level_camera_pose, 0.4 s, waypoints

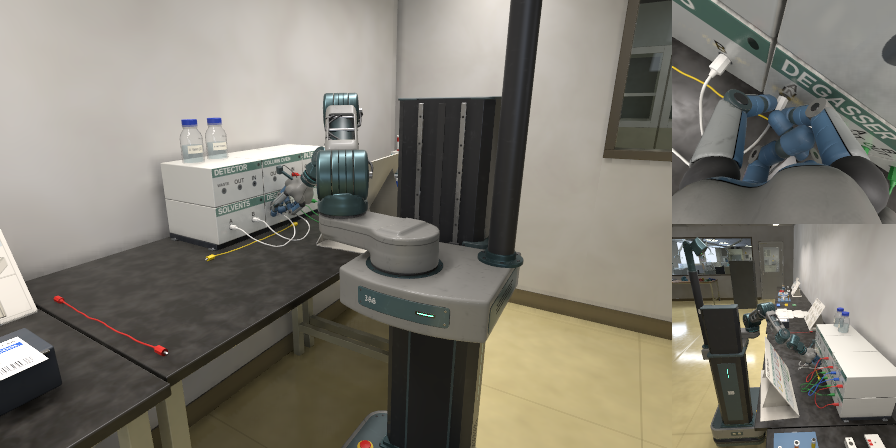R -202 382 1433, -63 74 24, 60 26 76, 0, tips 0 -26 159, 3 0 151, 0 -13 138, 23 0 98. Base. Camera 1250, -1 29 96, 100 2 0
R449596608437574524560526576000t500500500i500500500m500500500r500500500 B500500500

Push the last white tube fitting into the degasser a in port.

R448595610437573526560526575000t500529485i486500490m500507506
